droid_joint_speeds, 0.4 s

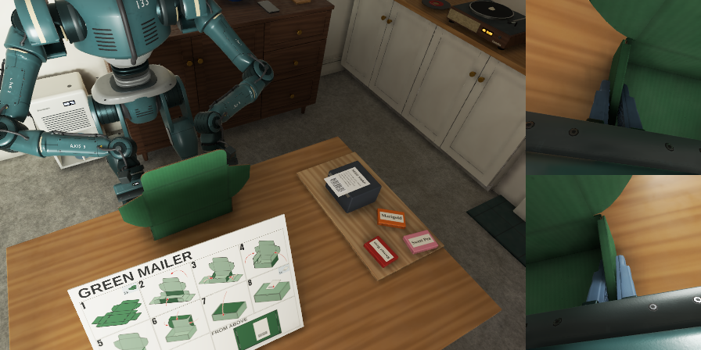R joints 49 32 -77 100 13 -70 74, 547 -117 858, 70 0 -71, 0 -100 0, 9. L joints 48 28 -65 95 30 -78 59, 542 112 864, 49 -3 -87, 0 -100 3, 12. Torso joints 436. Base. Camera 1191 -119 1688, -59 33 -74, 45 89 4

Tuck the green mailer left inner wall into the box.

[-0.01, 0.00, 0.01, 0.00, 0.00, 0.02, 0.01, 0.92, -0.03, 0.02, -0.02, 0.05, -0.12, 0.04, 0.06, 0.95, 0.000, 0.000, 0.000, 0.000]
